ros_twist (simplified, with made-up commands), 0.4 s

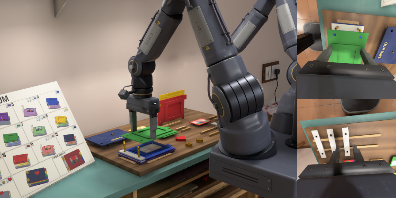R 381 -187 80, 0 0 -100, -1 100 0, 36. L 405 232 101, 0 0 -100, 100 1 0, 83. Base. Camera -524 1078 519, 71 -67 -24, -69 -73 -2

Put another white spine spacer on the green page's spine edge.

right_twist: {linear: {x: -0.001, y: 0.001, z: -0.025}, angular: {x: -0.02, y: -0.01, z: 0.00}}
right_gripper: {position: 0.036}
left_twist: {linear: {x: -0.001, y: 0.018, z: -0.008}, angular: {x: 0.00, y: 0.00, z: 0.00}}
left_gripper: {position: 0.073}
cmd_vel: {linear: {x: 0.000, y: 0.000}, angular: {z: 0.000}}
